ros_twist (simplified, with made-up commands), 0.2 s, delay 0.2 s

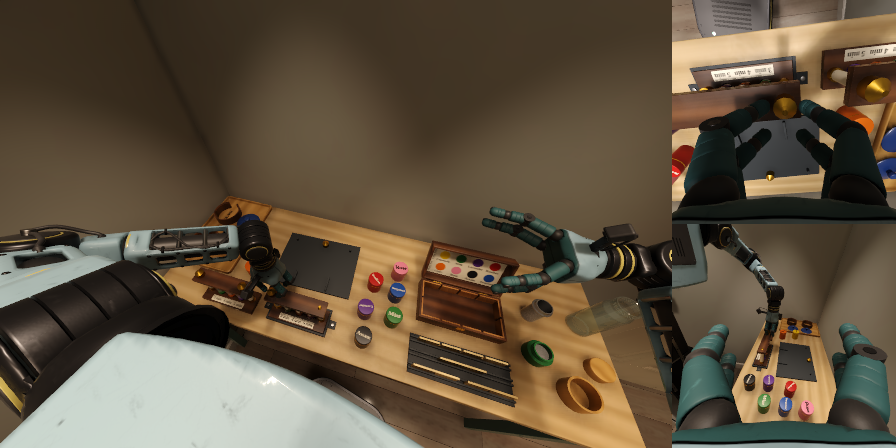R 446 -112 410, -26 96 -12, 95 28 15, 112, tips 19 -66 131, 19 66 131, -19 66 131, -19 -66 131. L 283 321 127, -2 1 -100, -8 100 1, 29, tips 19 23 131, 19 -22 131, -19 -22 131, -19 22 131. Base. Camera 121 36 748, 56 30 -78, 47 -88 0

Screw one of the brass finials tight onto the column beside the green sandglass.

right_twist: {linear: {x: 0.000, y: 0.000, z: 0.000}, angular: {x: 0.00, y: 0.00, z: 0.00}}
right_gripper: {position: 0.112}
right_thumb: {thumb_x: 0.000, thumb_y: 0.000, thumb_z: 0.000}
right_index: {index_x: 0.000, index_y: 0.000, index_z: 0.000}
right_middle: {middle_x: 0.000, middle_y: 0.000, middle_z: 0.000}
right_ring: {ring_x: 0.000, ring_y: 0.000, ring_z: 0.000}
left_twist: {linear: {x: -0.035, y: 0.024, z: 0.000}, angular: {x: 0.01, y: 0.02, z: 2.13}}
left_gripper: {position: 0.029}
left_thumb: {thumb_x: 0.000, thumb_y: 0.000, thumb_z: 0.000}
left_index: {index_x: 0.000, index_y: 0.000, index_z: 0.000}
left_middle: {middle_x: 0.000, middle_y: 0.000, middle_z: 0.000}
left_ring: {ring_x: 0.000, ring_y: 0.000, ring_z: 0.000}
cmd_vel: {linear: {x: 0.000, y: 0.000}, angular: {z: 0.00}}
